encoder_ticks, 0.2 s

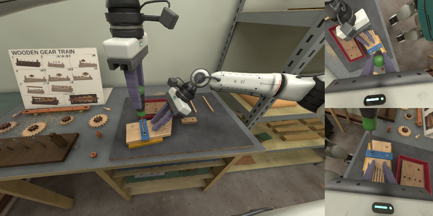R joints 93 48 -96 103 -61 54 -46, 459 -57 62, 0 65 -76, 100 1 1, 30. L joints 118 7 -88 78 116 -102 -37, 424 -11 226, 1 1 -100, -94 35 0, 31. Torso joints 306. Base. Camera 150 -19 424, 74 -17 -65, -23 -97 0
3106,2595,952,3219,1354,2661,1524,30,3392,2133,1048,2931,3367,893,1624,31,306,0,0,2048

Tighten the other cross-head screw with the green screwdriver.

3098,2588,941,3216,1342,2657,1526,30,3353,2134,1089,2936,3331,874,1296,0,306,0,0,2048
